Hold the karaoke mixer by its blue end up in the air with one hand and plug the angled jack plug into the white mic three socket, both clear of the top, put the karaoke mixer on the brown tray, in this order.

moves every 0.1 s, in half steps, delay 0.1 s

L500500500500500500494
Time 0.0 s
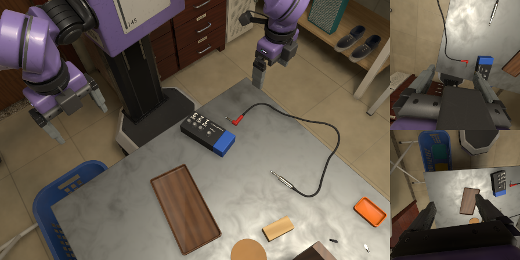C559 R433629333500600500572500570094e365611365 L540656384500600500428500431094e515591463

R504504502500494500500 L498502501500504500500
R510508505500486500500 L498508501500508500493
R524520509500472500500 L495516503500520500500
R538530512500454500500 L494526506500530500495
R550540517501438502500 L491534508500540500500
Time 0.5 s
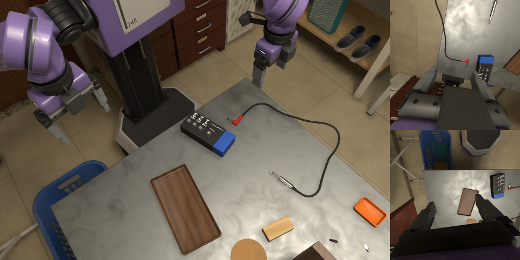C559 R436631334500600500563500577094e366611364 L539658384500600500423500436077e515591463

R558546519499428503500 L489542509500546500494
R562550521498424501500 L486544508500550500500
R563552523500422500500 L486546508500552500494
R563554523500420500500 L487544510500554500500
R563554523500420500500 L487544510500554500494
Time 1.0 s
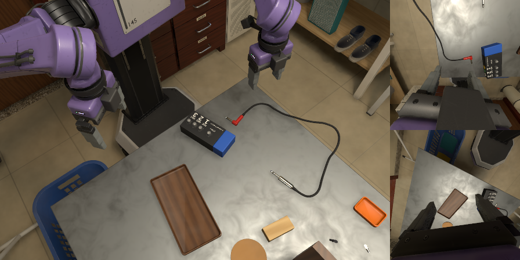C559 R446640338499600500524501597094e370611362 L537665386501600500408501461065e517591465

R563554520500420500500 L487544510500554500500
R564552522500422500500 L489546509498552501495
R563552523500422500500 L486546508498552501500
R563552523500420500500 L486546508500552500494
R563552523500420500500 L486546508500552500500
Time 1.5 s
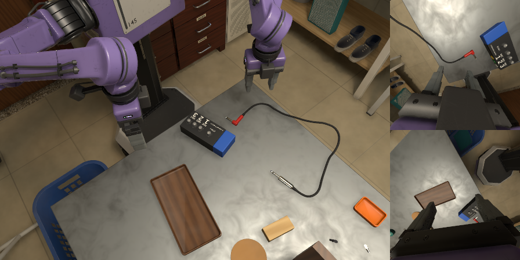C559 R459651342498600499467501594094e379611359 L535675387500600500400500499048e521593466

R563552520500420500500 L486546508500552500494
R563552520500422500500 L486544508500552500500e526518505
R563554520500422500500 L487544510500552500494
R564554522500422500500 L487544510500552500500
R564552522500420500500 L487546510500552500500
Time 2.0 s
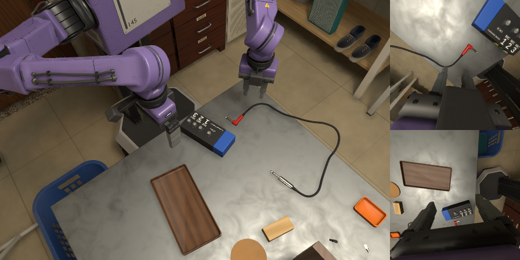C559 R470660345498600498427500568094e387611357 L532682389500600500405500530036e525596466

R564552522497420499500 L486544508500552500500
R564552522499420498500 L488542507498550501500
R564552522499420498500 L490538506498544501500
R564552522499420498500 L491530505498534501497
R564552522499420498500 L494520506500522500500
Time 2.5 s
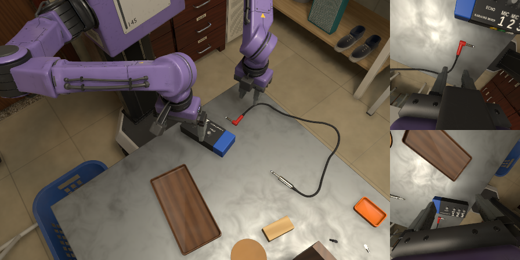C559 R484671350499600497401500516094e400613356 L530691390500600500421500561035e529600466

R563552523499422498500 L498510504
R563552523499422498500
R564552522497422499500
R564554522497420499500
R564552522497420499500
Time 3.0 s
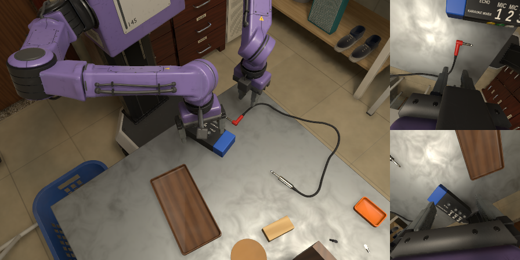C559 R495680354501600497405500470094e410616356 L530693391500600500424500565033e530601466

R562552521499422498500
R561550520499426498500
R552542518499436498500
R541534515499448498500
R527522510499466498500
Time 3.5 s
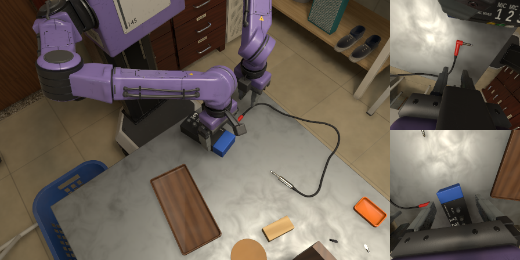C559 R506690358503600497431500428094e421620358 L530693391500600500424500565033e530601466

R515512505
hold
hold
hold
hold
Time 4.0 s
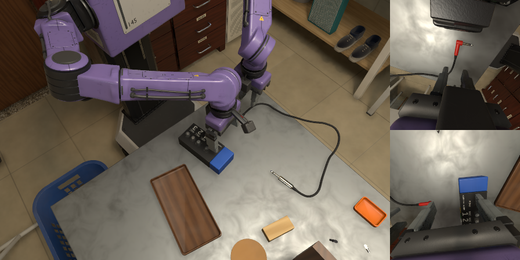C559 R509692358504600497439500421094e425622359 L530693391500600500424500565033e530601466

hold
hold
R496500486500502500500 L491508489500500500496
R492502467500504500500 L484516477500500500495
R487504440500508500500 L475534466
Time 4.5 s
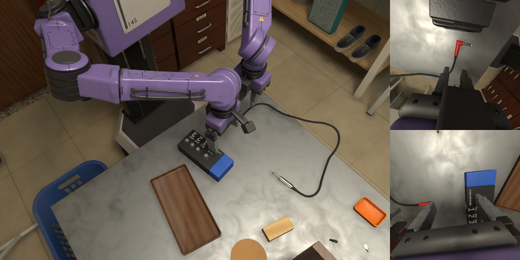C559 R509692357504600497439500421094e424622359 L529693390500600500424500565028e529601465

R485508420500512500500 L472548461
R484518419500512500500 L477562469
R486528429500512500500 L486566480
R491544454 L494556494
R496552474 L499540498
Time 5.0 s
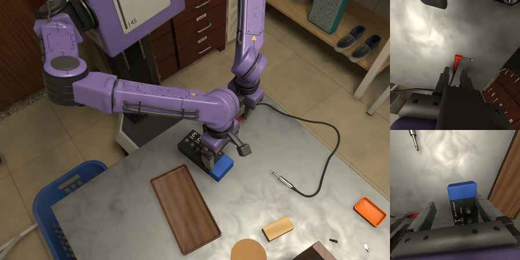C559 R506695344504600497434500425094e423624358 L525703384500600500424500565028e527607459

R498552489 L498524501
R500546496
R502546499 L502508496500502500500
hold
hold
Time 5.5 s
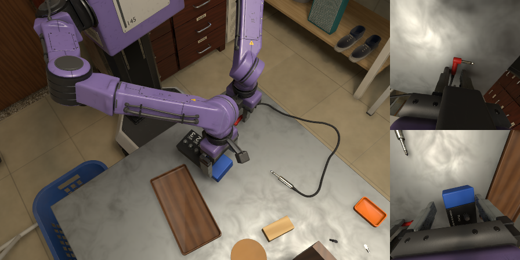C559 R505702342501600494433497426094e424627358 L525707385500600500424500565028e526610457

R504510500506500494460 L503500498500500500472
R499494503501500495460
R500496507501500497460
R501498502499500498490
R502500499500500500490
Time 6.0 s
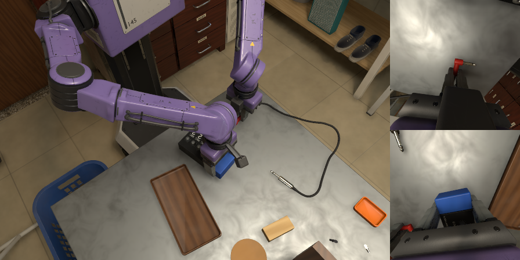C559 R506703342504600496433500426070e423628357 L525707384500600500424500565010e527610457

R503498501500500500490
hold
R501498502
hold
R500498500
hold
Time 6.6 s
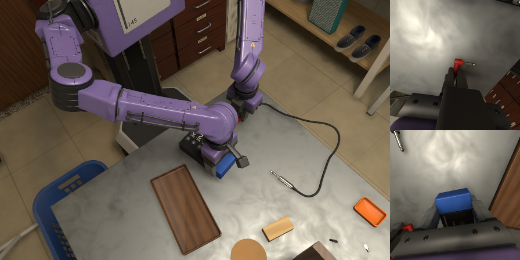C559 R506703342504600497433500426070e424628357 L525707384500600500424500565010e527610457

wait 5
R500496500
hold
hold
R500488500500506500500 L500492500497496502500
R498476501500512500500 L499480498493492504500
R497460502500524500500 L497462495488484507500e515478526
R491448501500532500500 L493446488481476511500
R482446501500540500500 L490434480478470513500
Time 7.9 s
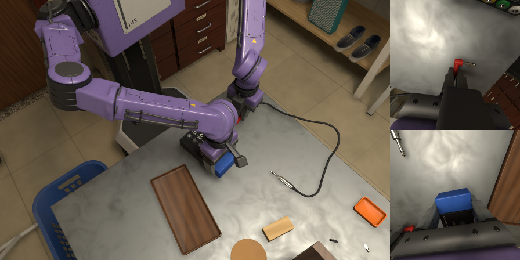C559 R506699342504600496426500433070e422626357 L525703384497600495420501560010e528607460

R474454499501544502500 L486430469474468515500
R468462498501548502500 L484430461472466515500
R464470498501548502500 L479432454472466515500
R462472499501548502500 L474440453472466515500
R463472501503548501500 L469450456474468515500
